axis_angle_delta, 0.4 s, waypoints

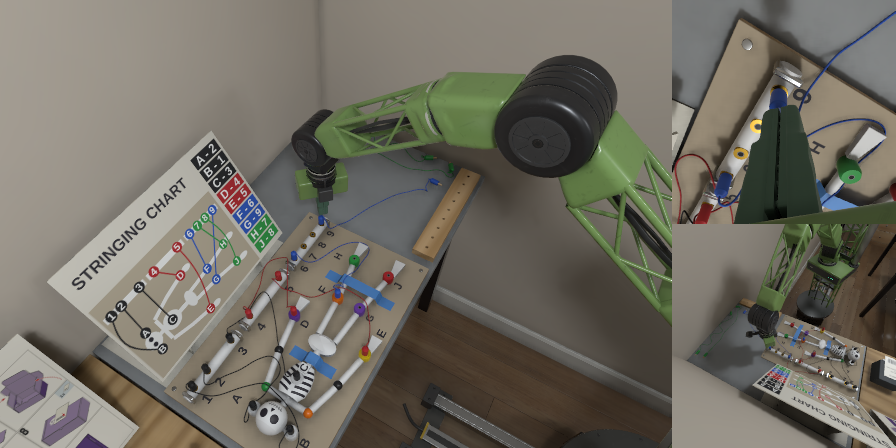R 984 273 77, 0 1 -100, -41 -91 -1, 0. Base. Camera 400 695 979, 47 -38 -80, -62 -78 0

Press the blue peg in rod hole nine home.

position: 0.0 0.0 -2.1; rotation: -0.67 0.74 -0.06 0.5
base: 0.0 0.0 0.0
